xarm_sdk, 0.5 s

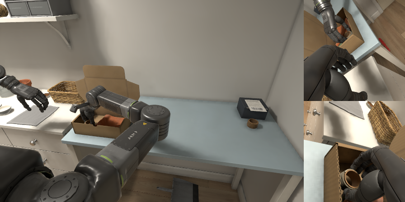R 549 56 51, 4 6 -100, 51 86 7, 40, tips 14 17 125, 21 73 126, 4 72 125, -13 68 122, -27 70 110. L 513 308 132, 14 0 -99, -4 100 -1, 60, tips 15 -9 124, 21 -84 125, 4 -84 125, -12 -84 122, -27 -87 109. Base. Camera -69 -407 567, 85 18 -50, 18 -98 -4
right.set_servo_cartesian([548.9, 56.5, 51.1, 175.9, -0.1, 149.1])
right.set_gripper_position(353)
right.move_thumb(14.4, 17.4, 124.7)
right.move_index(20.9, 72.7, 125.8)
right.move_middle(4.3, 71.9, 125.4)
right.move_ring(-12.5, 67.8, 121.6)
right.move_little(-27.2, 70.2, 109.6)
left.set_servo_cartesian([513.5, 308.2, 132.4, -179.6, 7.9, -177.9])
left.set_gripper_position(528)
left.move_thumb(15.2, -9.3, 124.2)
left.move_index(21.2, -83.9, 125.3)
left.move_middle(3.7, -84.0, 125.1)
left.move_ring(-12.5, -84.5, 121.9)
left.move_little(-27.4, -86.9, 108.9)
base.move(0.0, 0.0, 0.0)

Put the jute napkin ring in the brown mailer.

right.set_servo_cartesian([551.3, 20.7, 119.5, 175.9, 1.3, 142.9])
right.set_gripper_position(643)
right.move_thumb(14.6, 2.6, 124.7)
right.move_index(20.9, 90.6, 125.8)
right.move_middle(4.3, 90.1, 125.4)
right.move_ring(-12.6, 90.6, 121.8)
right.move_little(-27.3, 92.8, 107.8)
left.set_servo_cartesian([504.8, 306.8, 133.6, -177.2, 7.6, -164.5])
left.set_gripper_position(530)
left.move_thumb(15.3, -8.8, 123.9)
left.move_index(21.1, -83.7, 125.3)
left.move_middle(3.6, -84.1, 125.1)
left.move_ring(-12.6, -84.0, 121.8)
left.move_little(-27.3, -87.1, 108.9)
base.move(0.1, -0.3, 0.0)
